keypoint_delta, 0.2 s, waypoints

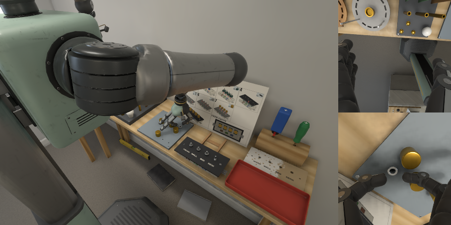R 20 632 701, -5 100 -1, -98 -5 -18, 23, tips 0 -21 129, 23 101 130, 0 19 130, -23 102 129. L -387 305 914, 0 100 0, 77 0 -64, 126, tips 0 76 145, 23 -74 147, 0 -74 147, -23 -74 147. Base. Camera 654, -4 61 79, 100 6 0

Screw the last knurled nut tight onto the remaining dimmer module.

R501515501495500499504500501t500501500i500501499m500500500r500500500 L500500500501500500500500500 B500500500
